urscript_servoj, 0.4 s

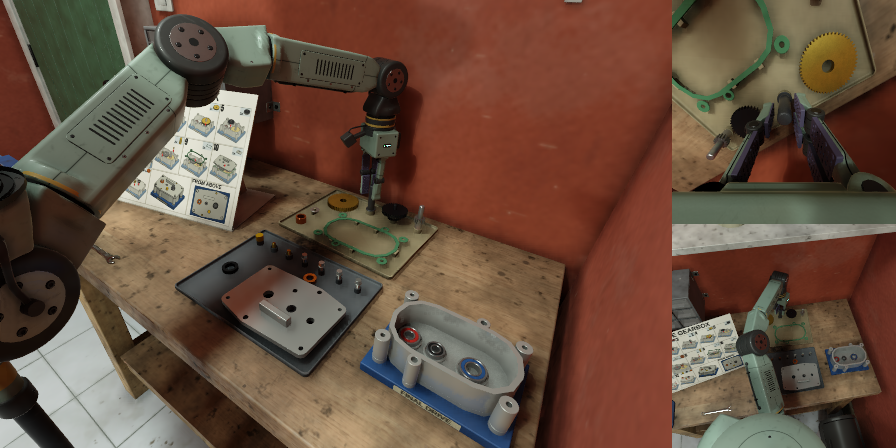R joints -44 122 127 60 44 80 -173, 830 224 71, 0 0 -100, 13 99 0, 25. Torso joints 615. Base. Camera 410 -372 432, 40 74 -54, 89 -46 4
servoj([-0.7750, 2.1254, 2.2144, 1.0428, 0.7592, 1.3986, -3.0124])
rq_move(202)
set_torso([0.615])
set_base([0.000, 0.000, 0.0000])

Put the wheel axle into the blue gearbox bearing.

rq_move(238)
